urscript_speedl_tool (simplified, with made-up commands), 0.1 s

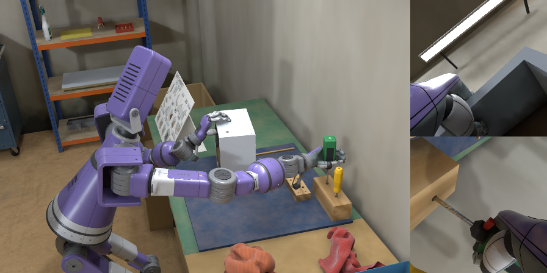R 451 967 1477, 98 4 -21, 20 7 98, 0, tips 16 46 119, 21 59 121, 5 48 123, -12 57 120. L 35 892 1694, 97 0 25, -1 100 1, 9, tips 15 -32 124, 20 -56 125, 3 -56 125, -13 -56 122. Base. Camera 1999, -3 49 87, 100 6 0

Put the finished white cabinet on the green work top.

right: speedl(in_tool([0.106, 0.003, -0.005, 0.00, 0.00, 0.00]), a=5)
right: rq_move(255)
right: set_thumb([0.000, 0.000, 0.000])
right: set_index([0.000, 0.000, 0.000])
right: set_middle([0.000, 0.000, 0.000])
right: set_ring([0.000, 0.000, 0.000])
left: speedl(in_tool([0.000, 0.000, 0.000, 0.00, 0.00, 0.00]), a=5)
left: rq_move(255)
left: set_thumb([0.000, 0.000, 0.000])
left: set_index([0.000, 0.000, 0.000])
left: set_middle([0.000, 0.000, 0.000])
left: set_ring([0.000, 0.000, 0.000])
set_base([0.000, 0.000, 0.00])
